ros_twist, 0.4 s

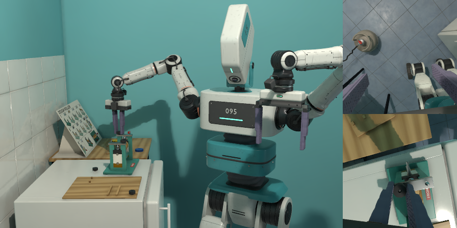R 81 -657 168, -1 0 -100, -16 99 0, 25. L 353 263 299, 0 0 -100, 0 -100 0, 128. Base. Camera 1494 613 607, -82 -55 -18, -55 83 -1

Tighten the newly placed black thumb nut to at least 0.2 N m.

right_twist: {linear: {x: -0.002, y: 0.000, z: 0.000}, angular: {x: 0.00, y: 0.00, z: 0.00}}
right_gripper: {position: 0.040}
left_twist: {linear: {x: 0.000, y: 0.000, z: 0.000}, angular: {x: 0.00, y: 0.00, z: 0.00}}
left_gripper: {position: 0.128}
cmd_vel: {linear: {x: 0.000, y: 0.000}, angular: {z: 0.000}}
